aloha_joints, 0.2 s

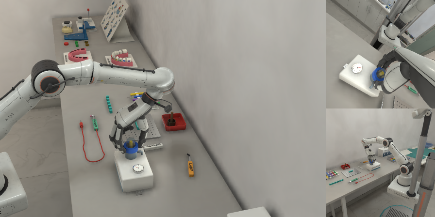R joints 12 45 61 -56 144 126, 596 -131 124, 0 -2 -100, -97 26 -1, 48, tips 19 31 176, 35 99 178, 9 101 178, -14 61 79, -31 59 72. Torso joints 503. Base. Camera 40 -1182 1028, 47 71 -52, 84 -54 3
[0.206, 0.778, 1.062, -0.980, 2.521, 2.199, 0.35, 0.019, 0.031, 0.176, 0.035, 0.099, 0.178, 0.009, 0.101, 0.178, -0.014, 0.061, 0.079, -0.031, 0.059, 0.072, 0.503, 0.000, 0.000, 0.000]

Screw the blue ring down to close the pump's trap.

[0.275, 0.774, 1.065, -0.765, 2.471, 2.492, 0.25, 0.022, 0.070, 0.165, 0.031, 0.081, 0.173, 0.008, 0.082, 0.171, -0.014, 0.061, 0.079, -0.030, 0.059, 0.072, 0.503, 0.000, 0.000, 0.000]
